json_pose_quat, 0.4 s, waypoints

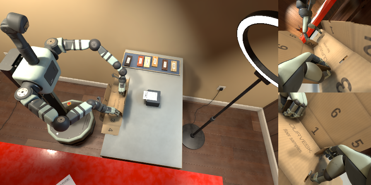R 565 -110 898, 11 1 -99, 99 11 11, 66, tips 13 0 105, 17 78 105, 3 78 105, -11 79 102. L 588 98 873, 2 -2 -100, -12 99 -2, 0, tips 13 -31 103, 18 -41 104, 4 -42 104, -10 -43 102. Base. Camera 756 -631 2179, -1 50 -86, 99 14 7
{"right": {"position": [0.565, -0.110, 0.898], "rotation": [0.039, 0.665, 0.745, 0.040], "gripper": 0.066, "thumb": [0.013, 0.000, 0.105], "index": [0.017, 0.078, 0.105], "middle": [0.003, 0.078, 0.105], "ring": [-0.011, 0.079, 0.102]}, "left": {"position": [0.588, 0.098, 0.873], "rotation": [0.008, -0.059, 0.998, -0.012], "gripper": 0.000, "thumb": [0.013, -0.031, 0.103], "index": [0.018, -0.041, 0.104], "middle": [0.004, -0.042, 0.104], "ring": [-0.010, -0.043, 0.102]}, "base": [0.000, 0.000, 0.000]}

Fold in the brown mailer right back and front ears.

{"right": {"position": [0.595, -0.067, 0.885], "rotation": [0.071, 0.697, 0.710, 0.068], "index": [0.018, 0.078, 0.105], "middle": [0.003, 0.079, 0.105]}, "left": {"position": [0.586, 0.100, 0.857], "rotation": [0.001, -0.056, 0.998, -0.011], "thumb": [0.014, -0.049, 0.097], "index": [0.017, -0.035, 0.101], "middle": [0.004, -0.036, 0.102], "ring": [-0.010, -0.042, 0.101]}}
